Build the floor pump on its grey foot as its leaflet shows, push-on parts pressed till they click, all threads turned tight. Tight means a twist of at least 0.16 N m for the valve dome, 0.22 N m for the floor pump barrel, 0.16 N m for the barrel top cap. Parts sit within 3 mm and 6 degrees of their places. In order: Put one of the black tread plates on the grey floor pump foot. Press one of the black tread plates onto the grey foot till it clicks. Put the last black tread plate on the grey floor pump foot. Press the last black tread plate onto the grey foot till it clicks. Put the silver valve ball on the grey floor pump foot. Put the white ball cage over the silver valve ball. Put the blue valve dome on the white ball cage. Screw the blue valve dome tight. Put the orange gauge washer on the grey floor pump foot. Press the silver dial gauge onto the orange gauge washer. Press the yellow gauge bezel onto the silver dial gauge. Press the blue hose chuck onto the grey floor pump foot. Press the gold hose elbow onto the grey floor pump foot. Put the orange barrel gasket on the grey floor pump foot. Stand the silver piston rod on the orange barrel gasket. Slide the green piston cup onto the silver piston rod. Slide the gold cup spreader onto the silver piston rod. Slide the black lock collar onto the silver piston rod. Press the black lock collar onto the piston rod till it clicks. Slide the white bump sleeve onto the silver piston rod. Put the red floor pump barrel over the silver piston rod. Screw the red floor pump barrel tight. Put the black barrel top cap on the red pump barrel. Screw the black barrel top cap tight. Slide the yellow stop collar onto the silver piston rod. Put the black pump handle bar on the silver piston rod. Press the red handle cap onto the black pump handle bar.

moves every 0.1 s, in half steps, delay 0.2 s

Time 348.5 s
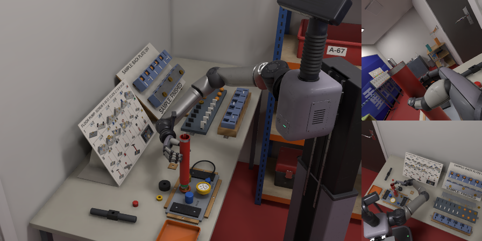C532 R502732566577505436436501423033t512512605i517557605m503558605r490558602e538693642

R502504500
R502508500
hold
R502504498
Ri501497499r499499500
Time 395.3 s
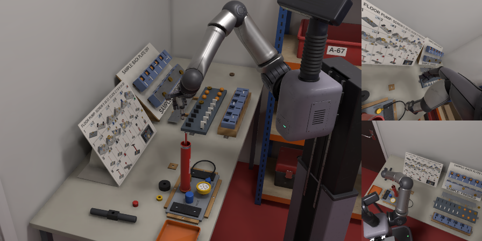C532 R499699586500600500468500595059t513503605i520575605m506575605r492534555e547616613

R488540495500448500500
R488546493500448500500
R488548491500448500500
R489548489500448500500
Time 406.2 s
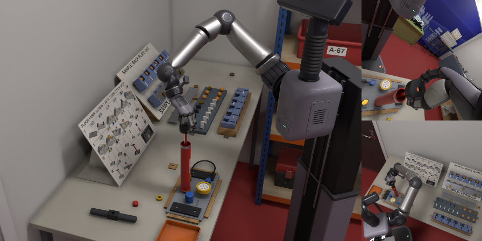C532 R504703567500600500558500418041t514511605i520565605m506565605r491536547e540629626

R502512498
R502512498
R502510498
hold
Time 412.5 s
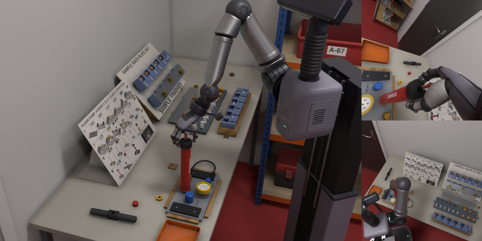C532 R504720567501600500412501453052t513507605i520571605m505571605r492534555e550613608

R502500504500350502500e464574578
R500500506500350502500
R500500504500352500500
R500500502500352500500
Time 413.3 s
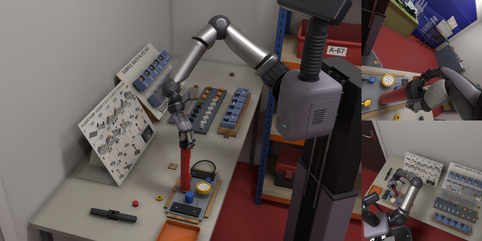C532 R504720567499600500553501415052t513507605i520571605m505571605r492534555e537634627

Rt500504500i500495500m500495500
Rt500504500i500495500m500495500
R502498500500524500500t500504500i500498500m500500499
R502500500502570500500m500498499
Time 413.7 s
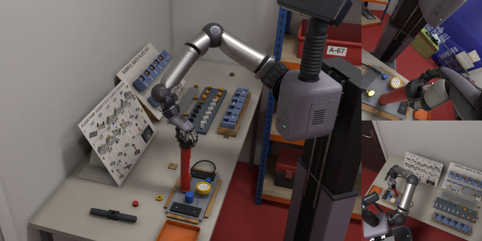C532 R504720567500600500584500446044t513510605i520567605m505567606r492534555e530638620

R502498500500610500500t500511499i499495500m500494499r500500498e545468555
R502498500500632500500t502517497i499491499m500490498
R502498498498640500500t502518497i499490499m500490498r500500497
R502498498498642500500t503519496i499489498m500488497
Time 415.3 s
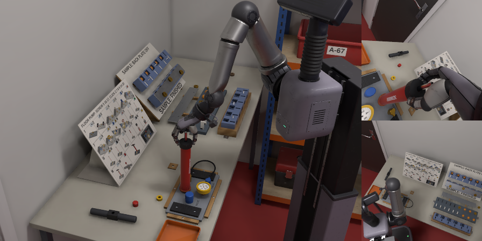C532 R504720567500600500401500514040t514511604i521564605m505564605r492535548e553611592

R504500496500638498500
R504500496500642496500t501521497m500492498
R506500494500626496500
R504498494500586498500
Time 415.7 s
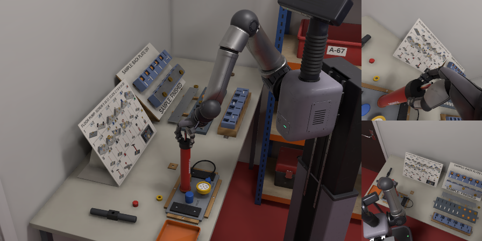C532 R504720568498600500438499578039t514511604i520564605m504563605r491536547e551614581

hold
hold
hold
hold
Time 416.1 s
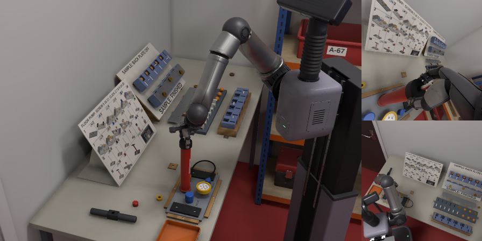C532 R504720567500600500479499598039t513512605i521564605m505564606r491536547e545620579

R502498498
Rt501512498i499494499m500494498
R502498498500502500500t500502500i500499500m500499500
R502498498500500500500t500499500i500501500m500501500
R502498498500496500500t500497500i500502500m500502500
R502498498500476500500t500497500i500503500m500503500e512490499
R502498500500436500500t500495500i500506500m500506500r500499501
R502498500500400500500t500497500i499504500r500499504
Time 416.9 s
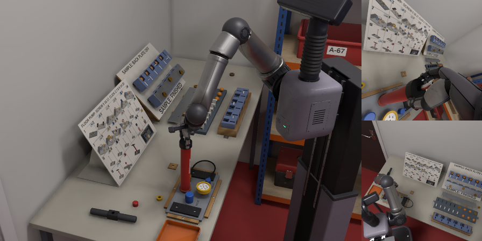C532 R504720567500600500480500598044t513510605i521567605m505567606r491536547e545620579

R502498500500374500500m501503500r501498505e549458519
R502498498500364500500r501499505
R504498498500362500500r500500504
R506500498500364498500r500500503e521474561
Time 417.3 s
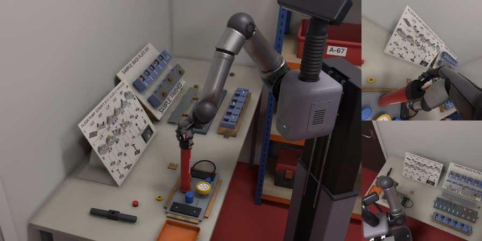C532 R504720567499600500448500585052t513507605i520571605m505572606r491535550e550616580

R510500499502362496500
R508502498502360498500t499501500
R506500498500358498500
R504502498500358500500
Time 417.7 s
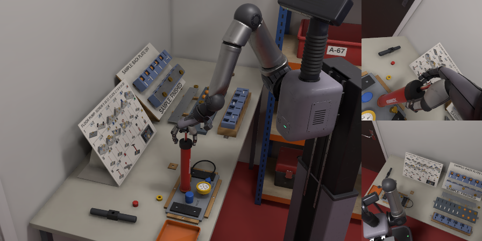C532 R504720567500600500401500517053t513506605i520571605m505572606r492534555e554611588

R504500500500358502500
R502500500500358502500
R502500502500358502500
R500500504500358502500e463576584
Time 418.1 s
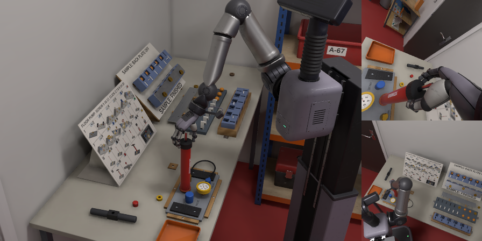C532 R505720567501600500413501451052t512507605i520571605m505572606r492534555e549615614

R500500504500358502500
R500500502500358500500
R500500502500360500500
R500498502500360500500
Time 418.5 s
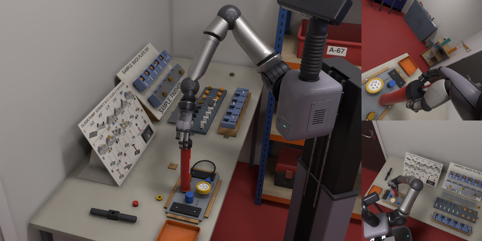C532 R505720567500600500482500402052t512507605i520571605m505572606r492534555e544626629

R502498502500360498500
R502498500500370498500t500503500i500495500m500495500
R504498498500408498500
R504498498500448498500t500503500i500495500m500494500
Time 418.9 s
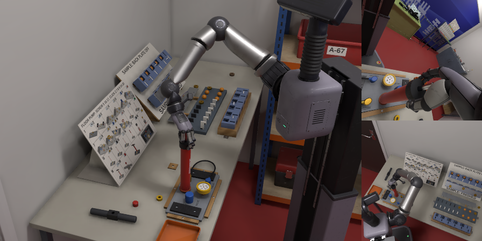C532 R504720567499600500557501418052t512507605i520571605m505572606r492534555e535636626

Rt500504500i500495500m500494500
R502498500500508500500i500495500m500494500
R502498500500554500500t500499500i500499500m500498499
R502498500500596500500t501507499i500497499m500495498e539472550
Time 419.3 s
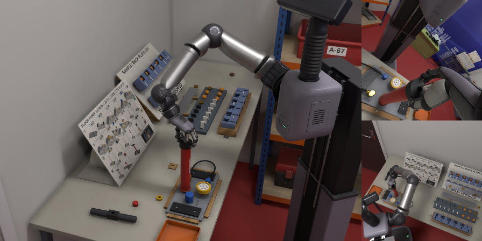C532 R504720567500600500584500446043t512510605i520566606m505566606r492534555e530639620

R502498500500626500500t502514498i499494499m500492497r500500498
R500498500500638500500t502519497i499491499m499490497
R502498498500644500500t502517497i499491499r500500497
R502498498498646500500t502518496i499489498m500488497
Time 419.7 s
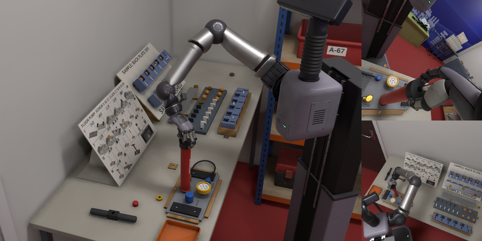C532 R505720567499600500558501418041t512512605i520565605m506566605r492534555e534636626

R502498498498646500500r500500498
R502498500498646500500t502519497r500500498
R502496502500646500500
R502496502500646502500t503520497i499492499m500490498r500500498e530426390
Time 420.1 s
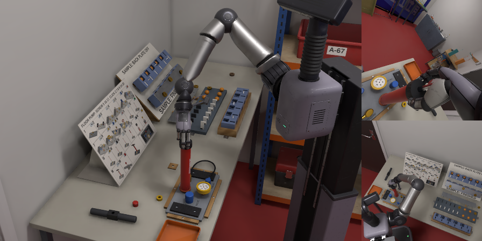C532 R505720567500600500483500401040t512511604i520564605m505564605r492534552e544627629

R502498502502644502500
R504498504502644502500t505521497r500501498
R504498504502640502500e540462318
R504498502502636502500e553478311
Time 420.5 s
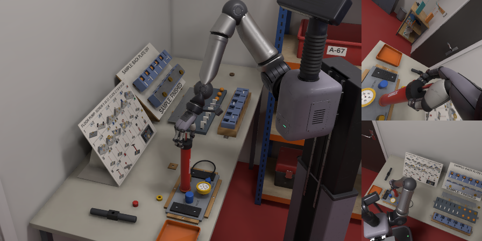C532 R504720566501600499424500435040t511511604i520563605m506564605r492534550e549615614

R502498500502630504500e540496348
R502498500502626502500t502519496i498490498m499489497r500501499e516512397
R502498500500626502500
R504498498500632500500
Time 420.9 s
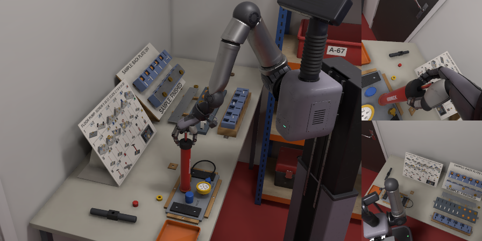C532 R504720567500600500401500514040t513511605i521564605m506564606r492535548e555611587

R506498498500638498500
R506498496500642498500i499493499m500492498
R506498496498616498500
R506498496500574498500
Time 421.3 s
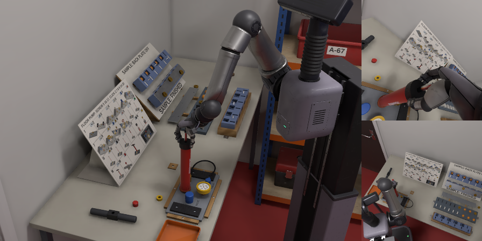C532 R504720567498600500434499575040t513510605i520563605m505563606r492536547e552615578

hold
Ri499491498m500490496
hold
hold
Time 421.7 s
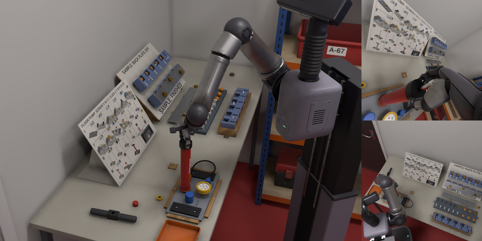C532 R504720567500600500478500598040t513511604i520564605m505564606r492536547e546620577

Rt501518497m500490497
Rt500509499i499496499m500495499
Rt500499500i500501500m500500501
R502496498500498500500t500498500i500502500m500502500
R502496498500486500500t500497500i500502500m500502500e510492497
R502498498500450500500t500496500i500503500m500503499
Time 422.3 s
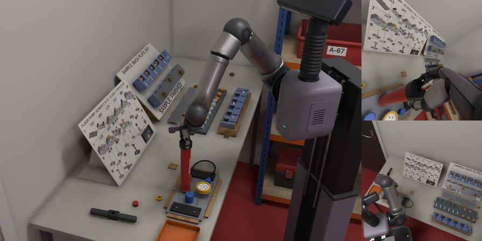C532 R504720567500600500480500598042t513510604i520566605m505566606r492536547e546620577

R502498498500410500500i500505500m500506499r500499502
R502498498500380500500m500505499r500499504e549460513
R502498498500366500500t499500500r500498505
R504498500500366500500m501500500r500499505
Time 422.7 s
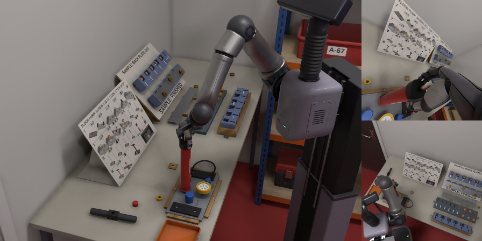C532 R504720567500600500452499588051t513507604i520570605m505571605r492535548e548618577

R506500500500370498500r500500504e526472543
R510502499502370496500r500500503e488484604
R508502498502366496500e465500654
R504500498500362498500
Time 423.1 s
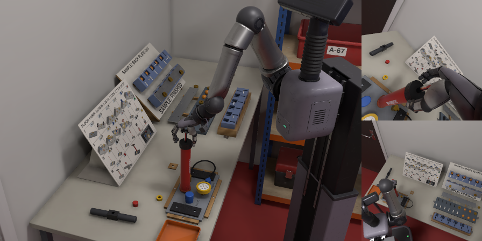C532 R504720567499600500406499533052t513507604i520572605m506572605r492534554e556612581

R502500498498360500500
R504498498498358502500
R504498498498358502500
R502500502500358502500
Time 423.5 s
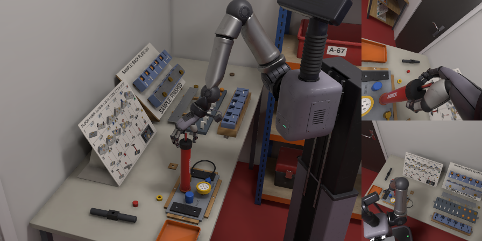C532 R504720567501600500405501469052t512507604i520572605m506572605r492534555e550613605

R500502504500358502500
R500502504500358502500e460576566
R500500504500358502500
R500498504500360500500
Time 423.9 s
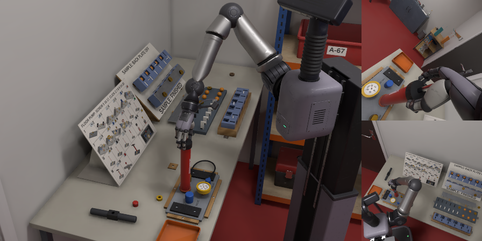C532 R505720566500600500464500407052t512507604i520572605m506572605r492534555e546622626

R502498502500360500500
R502498502500360500500
R502498500500360500500t500502500i500498500m500498500
R502498498500388498500t500505500i500495500m500495500
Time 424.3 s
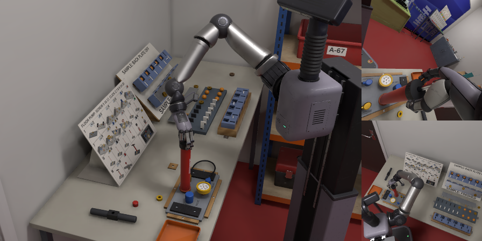C532 R504720567499600500531500405052t512507604i520572605m506572605r492534555e538633629

R502498498500428498500t500505500i500495500
Rt500505500i500495500m500495500
R504498500500490500500t500504500i500495500m500495500
R504498500500530500500t500501500i500499500m500499500
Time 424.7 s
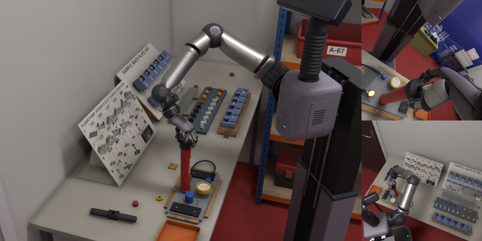C532 R504720567500600500582500442044t513510604i520568605m506568605r492534555e530639621

R504500500500576500500t500509499i499497500m500497499r500500499e528478540
R502500500500614500500t501516497i499494499m500494498r500500497
R502498500500632500500t502519497i499491499m499492498
R502498498500640500500t503518497m499491498
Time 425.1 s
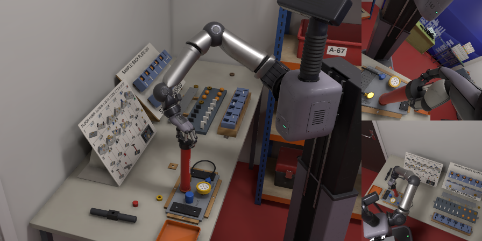C532 R504720567500600500576500435042t512511604i520567605m506566605r492534555e531638622

R502498498500642500500t503519497i499489499m500489498r500500498
R502498498498644500500r500500498
R502498498498644500500m500490498r500500498
R502498500498644500500
